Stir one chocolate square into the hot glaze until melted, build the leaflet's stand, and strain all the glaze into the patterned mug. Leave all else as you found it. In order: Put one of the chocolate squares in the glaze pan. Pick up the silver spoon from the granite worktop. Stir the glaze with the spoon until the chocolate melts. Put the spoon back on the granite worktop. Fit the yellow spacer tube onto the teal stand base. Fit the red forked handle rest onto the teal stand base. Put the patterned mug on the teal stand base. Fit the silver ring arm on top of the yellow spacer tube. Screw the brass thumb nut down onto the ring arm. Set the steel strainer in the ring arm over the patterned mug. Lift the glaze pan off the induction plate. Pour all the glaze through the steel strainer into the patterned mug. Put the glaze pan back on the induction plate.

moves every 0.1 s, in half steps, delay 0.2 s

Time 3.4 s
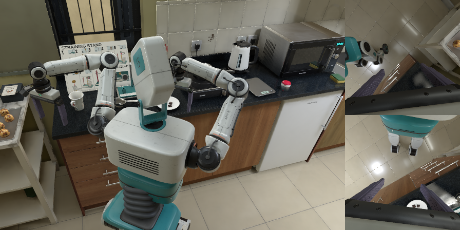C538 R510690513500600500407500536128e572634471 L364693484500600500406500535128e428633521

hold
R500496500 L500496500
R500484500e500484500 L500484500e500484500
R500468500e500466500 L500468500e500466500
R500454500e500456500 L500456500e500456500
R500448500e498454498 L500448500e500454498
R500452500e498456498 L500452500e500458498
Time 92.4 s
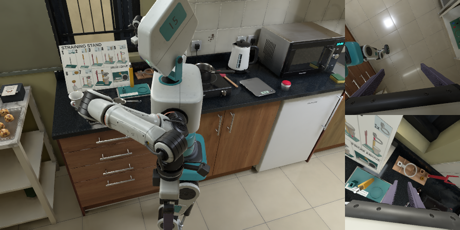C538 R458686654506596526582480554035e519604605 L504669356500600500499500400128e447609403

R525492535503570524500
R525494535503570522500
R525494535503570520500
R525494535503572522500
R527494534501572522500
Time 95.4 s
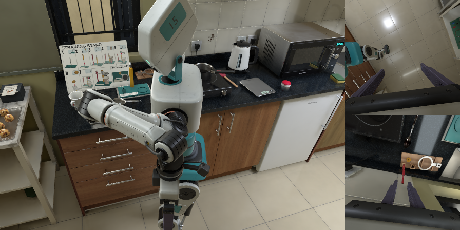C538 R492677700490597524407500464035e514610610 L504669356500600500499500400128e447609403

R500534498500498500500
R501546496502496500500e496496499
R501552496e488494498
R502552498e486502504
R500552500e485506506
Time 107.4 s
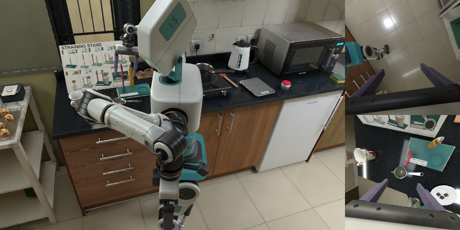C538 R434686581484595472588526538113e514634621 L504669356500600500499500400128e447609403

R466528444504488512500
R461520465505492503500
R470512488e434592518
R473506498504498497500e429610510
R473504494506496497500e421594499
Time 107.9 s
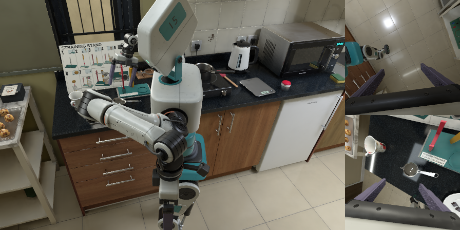C538 R428693567475593472581536547118e511640622 L504669356500600500499500400128e447609403

R471508492506496497500e430566490
R473508492506496497500e439544487
R461508494507496495500e428538480
R429512496511494494500e396542463
R404516494513492492500e379530449
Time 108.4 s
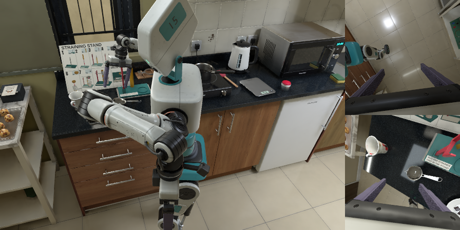C538 R420694565478594475580532551118e492662622 L504669356500600500499500400128e447609403

R398516493515490490500e389498447
R400514496515492490500e406472449
R401512500513492492500e418462447
R399514500513492494500e418464437
R397516499513492494500e418466425
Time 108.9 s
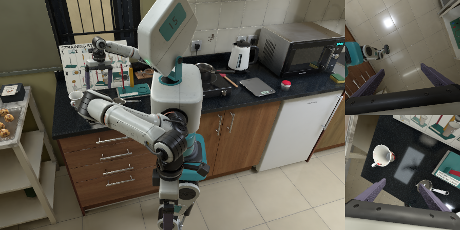C538 R395698564490598485578517560118e463665609 L504669356500600500499500400128e447609403

R401514498513492494500e425470416
R411512501511492494500e433468411
R421512501509494495500
R439510501508496497500
R458508500506496499500
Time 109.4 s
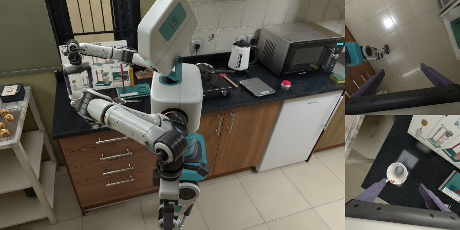C538 R369701563499600496573503568118e442655587 L504669356500600500499500400128e447609403

R476504503
hold
hold
R500502500500500502500
hold
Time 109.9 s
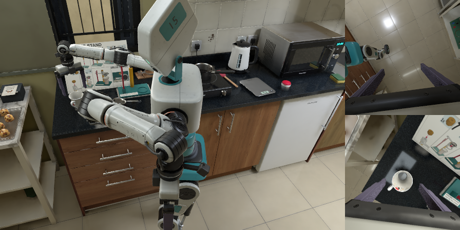C538 R362702564501600500572500569118e434650571 L504669356500600500499500400128e447609403

hold
hold
R500510500500500500489
R500520500500498500500
R500534500
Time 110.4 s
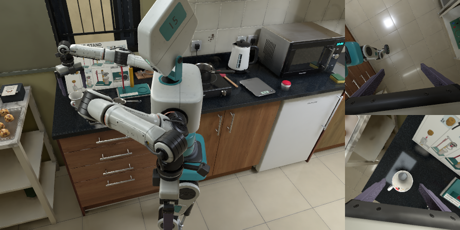C538 R362703564500600500572500569118e435650572 L504669356500600500499500400128e447609403

R500544498500496500500
R500544498
R500536500
R500524500
R500512500
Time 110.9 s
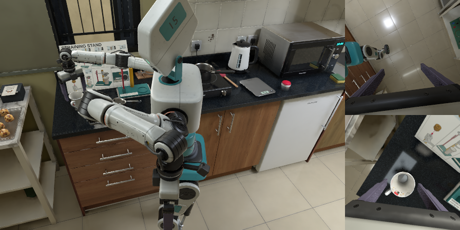C538 R362713563500600500570500571107e435655574 L504669356500600500499500400128e447609403

R500504500
hold
R500500500
hold
R500500500500500500495
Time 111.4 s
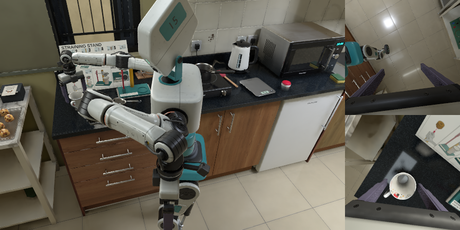C538 R362715563500600500570500571107e435657574 L504669356500600500499500400128e447609403

hold
hold
hold
R500500500500500500495
hold
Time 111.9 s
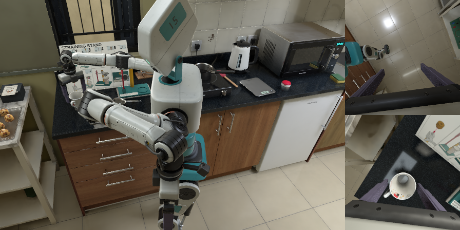C538 R362715563500600500570500571102e435657574 L504669356500600500499500400128e447609403

R500500500500500500495
hold
R500500500500500500495
hold
R500500500500500500495
